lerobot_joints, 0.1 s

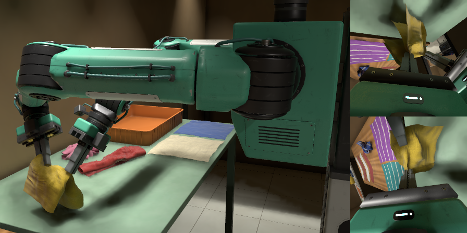R joints 91 5 -105 97 -118 44 -70, 545 206 140, 29 55 -78, 2 -82 -57, 2. L joints 93 15 -114 60 105 -115 -32, 632 206 143, -52 45 -72, -85 -36 38, 2. Torso joints 636. Base. Camera -11 852 489, 37 -89 -26, -92 -38 -1
{"right_j1.pos": 91.2, "right_j2.pos": 5.3, "right_j3.pos": -104.8, "right_j4.pos": 97.1, "right_j5.pos": -117.6, "right_j6.pos": 43.6, "right_j7.pos": -69.5, "right_grip.pos": 2, "left_j1.pos": 93.0, "left_j2.pos": 14.9, "left_j3.pos": -113.7, "left_j4.pos": 60.2, "left_j5.pos": 105.4, "left_j6.pos": -115.2, "left_j7.pos": -32.2, "left_grip.pos": 2, "t1.pos": 636.2, "forward.pos": 0.0, "left.pos": 0.0, "turn_left.pos": 0.0}

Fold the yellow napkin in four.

{"right_j1.pos": 88.6, "right_j2.pos": 7.5, "right_j3.pos": -103.5, "right_j4.pos": 98.4, "right_j5.pos": -119.9, "right_j6.pos": 39.3, "right_j7.pos": -68.2, "right_grip.pos": 3, "left_j1.pos": 95.9, "left_j2.pos": 10.7, "left_j3.pos": -124.2, "left_j4.pos": 57.9, "left_j5.pos": 112.0, "left_j6.pos": -115.0, "left_j7.pos": -33.6, "left_grip.pos": 3, "t1.pos": 637.1, "forward.pos": 0.1, "left.pos": -0.3, "turn_left.pos": 0.0}
